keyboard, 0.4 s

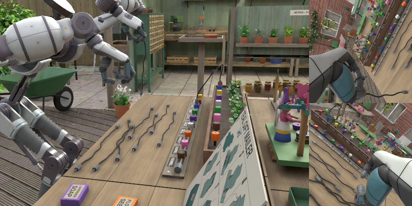R -145 263 1154, 0 100 -1, 100 0 -5, 10, tips 24 37 133, 26 80 135, 9 55 93. L -87 139 1638, 23 84 50, -91 1 40, 0, tips 24 -44 134, 27 -70 137, 9 -56 78. Base. Camera 499, 0 28 96, 100 1 0

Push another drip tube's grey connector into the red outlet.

L> d13 f41 w15 i1 l1 thumb -1 5 4 index -1 -3 4
